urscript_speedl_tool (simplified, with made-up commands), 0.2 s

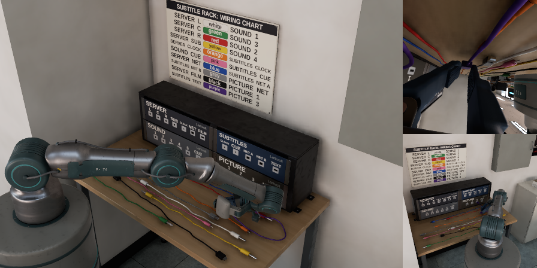R 66 1129 1341, -65 54 54, -68 -9 -73, 19. Base. Camera 1170, 0 52 85, 100 1 0

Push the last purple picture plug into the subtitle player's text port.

speedl(in_tool([-0.024, -0.002, -0.019, 0.25, -0.03, 0.17]), a=5)
rq_move(228)
set_base([0.000, 0.000, 0.00])
